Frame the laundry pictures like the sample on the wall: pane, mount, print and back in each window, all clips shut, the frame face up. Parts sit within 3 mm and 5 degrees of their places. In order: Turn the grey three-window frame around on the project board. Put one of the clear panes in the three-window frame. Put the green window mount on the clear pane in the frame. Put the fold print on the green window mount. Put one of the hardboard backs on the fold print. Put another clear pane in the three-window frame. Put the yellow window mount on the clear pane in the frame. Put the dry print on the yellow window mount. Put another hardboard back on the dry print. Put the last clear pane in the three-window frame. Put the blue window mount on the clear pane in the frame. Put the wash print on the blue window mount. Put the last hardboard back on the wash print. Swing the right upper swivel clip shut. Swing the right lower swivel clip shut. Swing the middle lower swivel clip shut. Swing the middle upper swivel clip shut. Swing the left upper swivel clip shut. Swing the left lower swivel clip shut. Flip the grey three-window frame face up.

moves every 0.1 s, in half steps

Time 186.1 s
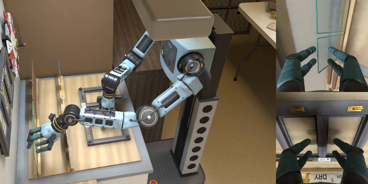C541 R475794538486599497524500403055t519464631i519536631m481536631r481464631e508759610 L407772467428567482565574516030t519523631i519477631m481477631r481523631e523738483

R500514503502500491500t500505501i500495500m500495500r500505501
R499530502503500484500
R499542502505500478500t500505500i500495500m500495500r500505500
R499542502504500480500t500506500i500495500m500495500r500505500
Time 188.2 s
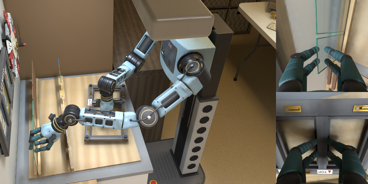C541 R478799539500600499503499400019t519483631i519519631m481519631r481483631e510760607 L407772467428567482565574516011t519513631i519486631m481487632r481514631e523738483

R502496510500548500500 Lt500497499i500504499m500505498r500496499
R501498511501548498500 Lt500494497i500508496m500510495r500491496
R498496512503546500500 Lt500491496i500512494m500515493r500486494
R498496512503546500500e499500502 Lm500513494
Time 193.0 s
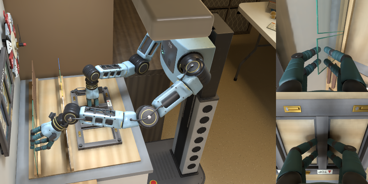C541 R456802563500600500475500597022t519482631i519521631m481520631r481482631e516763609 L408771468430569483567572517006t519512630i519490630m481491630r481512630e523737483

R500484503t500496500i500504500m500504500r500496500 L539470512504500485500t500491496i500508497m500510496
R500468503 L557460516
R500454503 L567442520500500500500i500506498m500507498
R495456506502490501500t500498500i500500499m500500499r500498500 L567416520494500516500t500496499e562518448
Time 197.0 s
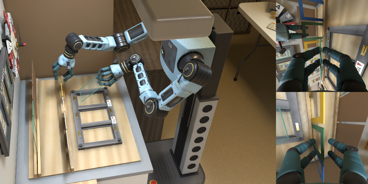C541 R414771583463593491410462477030t519477631i519523631m481523631r481477631e490746633 L465774582414547479545588511000t519508629i519492629m481493629r481508629e537763523

hold
hold
hold
R503500497t500505500i500495500m500495500r500505500 L500516500496500499500
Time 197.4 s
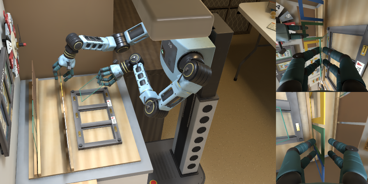C541 R414771583463593491410462477030t519477631i519523631m481523631r481477631e490746633 L465774582414547479545588511000t519508629i519492629m481493629r481508629e537763523

L498534499493500499500
Rt500505500i500495500r500505500 L500544500
R501500498t500505500i500495500m500495500r500505500 L503544500496500499500
Rt500505500i500495500m500495500r500505500 L512548505500500497500
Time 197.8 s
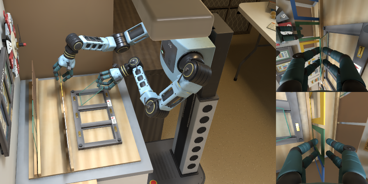C541 R414771582463593491410462477017t519484631i519517631m481517631r481483631e490746633 L464781582415547477546588508000t519508629i519492629m481493629r481508629e538764523

Rt500505500i500495500r500505500 L516554506501500496500e510506501
Rt500505500i500495500m500495500r500505500 L518550507504502495500
Rt500505500i500495500m500495500r500505500 L513540506507504495500
Rt500505500i500495500r500505500 L506526502508504494500
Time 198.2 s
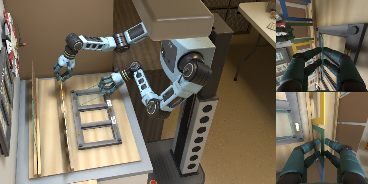C541 R414771582463593491410462477005t519490631i519512631m481512631r481489631e490746633 L467790583416549479548587509000t519508629i519493629m481494629r481508629e540765523

Rt500505500i500495500m500495500r500505500 L498516496508502491500i500505498m500505498
Rt500505500i500495500m500495500r500505500 L492510494506500490500r500492496
Rt500499500i500499500m500495500r500505500 L490506494506500490500
Rt500502498i500495497m500496498r500504498 L491504495
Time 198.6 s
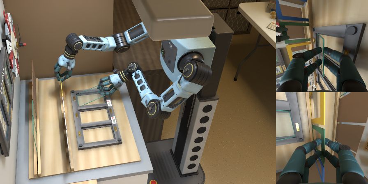C541 R414771582463593491410462477001t519492631i519510632m481509632r481492632e490746633 L465792582419555481554584512000t519508629i519493629m481494629r481508629e540765523

Rt500506497i500490495m500492496r500508496
Rt500510496i500486493m500488493r500512493
Rt500509496m500488494
Ri500487494
Rt500507497
hold
L503500497
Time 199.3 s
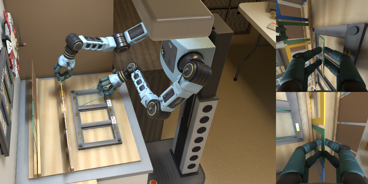C541 R414771582464593491410462477000t519494630i519508631m481508631r481494630e490746633 L465792582419556481554583513000t519508629i519493629m481494629r481508629e540765523

L501500496
hold
hold
L501500498500498497500t500497499i500503499m500504499r500494497
L501500498501496496500t500499500i500501500m500501500r500498499
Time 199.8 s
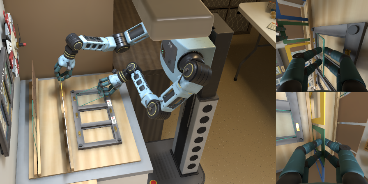C541 R414771582464593491410462477000t519494630i519508631m481508631r481494630e490746633 L465792582419556481554583513000t519508629i519493629m481494629r481508629e540765522

L503500500502496491500t500501500i500499500m500499500r500501500
L501500498503498490500t500503500i500497500m500497500r500503500
L498500496505498481500t500505500i500495500m500495500r500505500
L494500495509500471500t500513501i500487502m500485501r500512501
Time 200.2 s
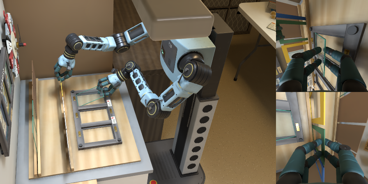C541 R414771582464593491410462477000t519494630i519508631m481508631r481494630e490746633 L465793582423561481559579515005t519511630i519491629m481491629r481512629e540765524

L491502495511500462500t500511501i500488502r500511501e474482507
L493504496512500458500i500490502m500490501e463476503
L497506497510500456500r500505501e464474506
L503506500510500456500e466476506
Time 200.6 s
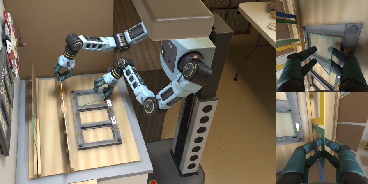C541 R414771582464593491410462477000t519494630i519508631m481508631r481494630e490746633 L463794581440579485576562519027t519522631i519479631m481478630r481522631e535762525

L513504503512500461500i500498500e471478504
L520504504510500466500r500500501
L523502504505500478500r500499500
L523500504r500499500
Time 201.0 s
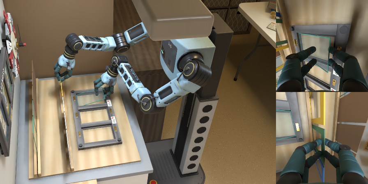C541 R414771582464593491410462477000t519494630i519508631m481508631r481494630e490746633 L466795582456589489587545522029t519523631i519477631m481478631r481524631e532759526

L525490505501500496500
L523480501
L512474476
R503496500 L501474443
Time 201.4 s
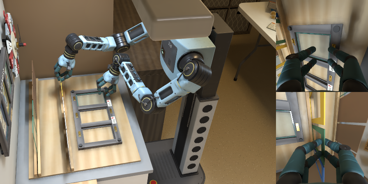C541 R414771582464593491410462477000t519494630i519508631m481508631r481494630e490746633 L470793582459591490588542522029t519523631i519477631m481478631r481523631e533760525

R504486498 L488474409
R511474499 L482472388
R530464504499500507500 L478468377501500498500e504498414
R552460512497500513500 L479466373e504494414
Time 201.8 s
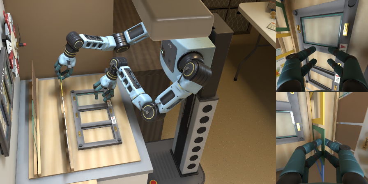C541 R415768582463592490410462477000t519494630i519508631m481508631r481494630e490746634 L466788565460591490588542522029t519523631i519477631m481478631r481523631e534761513

R581472521494500523500 L479466373e505490416
R603486529493500530500 L480466374498498499500
R619500532490500536500 L480466374
R625508529489500538500 L479466373498498499500
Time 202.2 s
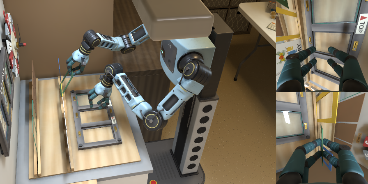C541 R430764586448584487418446479000t519493631i519507630m481507630r481493630e500756646 L462782543461591491589540522029t519523631i519477631m481478631r481523631e535759499

R624520520489500538500 L479466373498500499500
R617532509491500539500 L477466371
R610546496491500539500 L479466373500500497500
R604554485491500539500 L477466374
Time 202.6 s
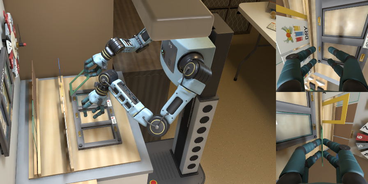C541 R450769589430569483433427483000t519493631i519507630m481507630r481493630e519762661 L458777521462592491589540522029t519523631i519477631m481478631r481523631e538756487

R597556477490500536500 L477466374
R590554476490500534500 L477466374
R574544481493500528500 L479466373498498499500
R556534487493500520500 L479466373
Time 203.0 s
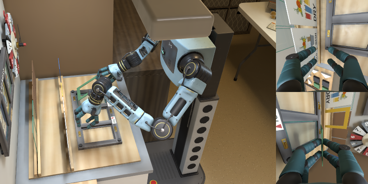C541 R465778585417552480449415487000t519493631i519507630m481507630r481493630e535764666 L453771500463592491590538522029t519523631i519477631m481478631r481523631e539751479

R532518493497500513500 L476466376
L468470382500500500500
L452484408
L439500436
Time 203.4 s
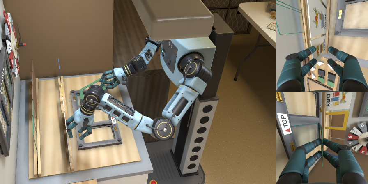C541 R469780583414547479454412488000t519493631i519507630m481507630r481493630e539764667 L448766479463593491590538523029t519523631i519477631m481478631r481523631e538744474

L449518468
L471528488
L490524499497500500500
L500514503
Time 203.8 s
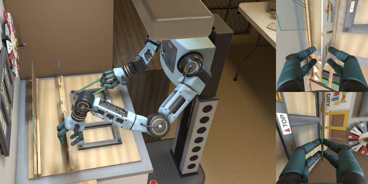C541 R468780584414547479454412488000t519493631i519507630m481507630r481493630e539764667 L441770475464593491590537523030t519523631i519477631m481478631r481523631e533742476

hold
R502500501
hold
Rt500508496i500489495r500511495
hold
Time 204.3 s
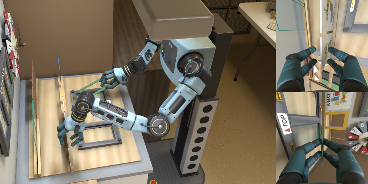C541 R469780584414547479454412488000t519493631i519507630m481507630r481493630e539764667 L441771475464593491590537523030t519523631i519477631m481478631r481523631e534743476

R502500501 L503498503
L502498504
R500500503
Re491494505
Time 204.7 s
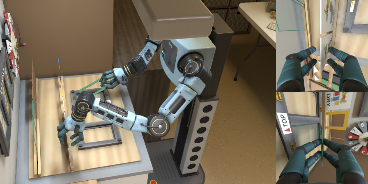C541 R468780584414547479454412488000t519494630i519507630m481507630r481493630e539764667 L441771475464593491590537523030t519523631i519477631m481478631r481523631e533743476

hold
hold
hold
R501512498502498501500 L504500501t500496501i500505500m500504501r500494500
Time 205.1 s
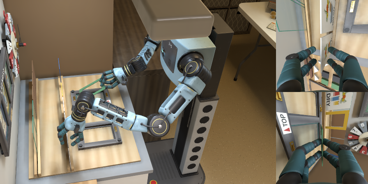C541 R468780584414547479454412488000t519494630i519507630m481507630r481493630e538763668 L441771475464593491590537523029t519522631i519477631m481478631r481523631e534742476

R501522498503496503500 L504502501
R501534498 Lt500496500i500505500m500504500r500494500
R503534500 Lt500494500i500505500m500506500r500494500
R501532498501498498500 Lt500494500i500505500m500506500r500494500
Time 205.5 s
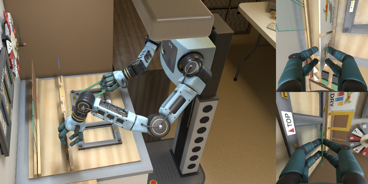C541 R468786583414546478456411486000t519494630i519507630m481507630r481493630e539763668 L441771475464593491590537523017t519516631i519483631m481483631r481515631e534743476

R500526497501498496500 Lt500495500i500505500m500505500r500494500
R498520496501496493500 Lt500494500i500505500m500505500r500494500
R498512496498496493500 Lt500494500i500505500m500506500r500494500
R496508499498498490500m500491496r500512494 Lt500495500i500505500r500494500
